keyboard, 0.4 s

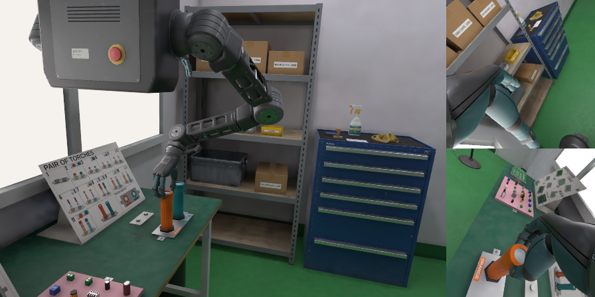R -188 409 1009, 0 100 0, -49 0 -87, 39, tips 15 18 124, 24 71 125, 5 73 125, -10 41 59. L -217 -25 1530, -1 100 0, -77 0 -64, 96, tips 15 12 123, 21 -106 124, 4 -106 125, -13 -107 122. Base. Camera 563, 1 22 97, 100 -4 0

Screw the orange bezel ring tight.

R> a1 w1 e45 x15 thumb 2 0 -1 ring 0 2 -3
